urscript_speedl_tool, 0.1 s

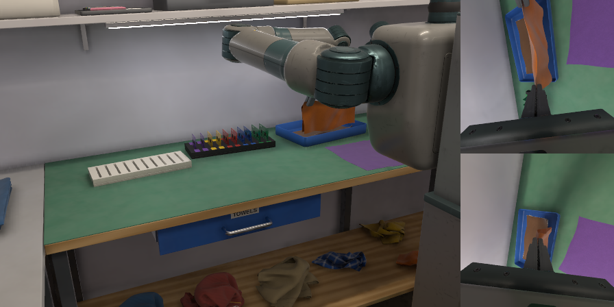R 446 365 1612, -22 87 44, 40 49 -77, 2. L 270 365 1520, -24 87 44, 40 50 -77, 2. Base. Camera 534, -1 34 94, 100 4 0

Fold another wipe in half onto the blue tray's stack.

speedl(in_tool([0.043, -0.174, 0.114, 0.14, 0.00, 0.00]), a=5) # right
rq_move(246) # right
speedl(in_tool([0.043, -0.165, 0.108, 0.14, -0.06, -0.01]), a=5) # left
rq_move(252) # left
set_base([0.000, 0.000, 0.00])
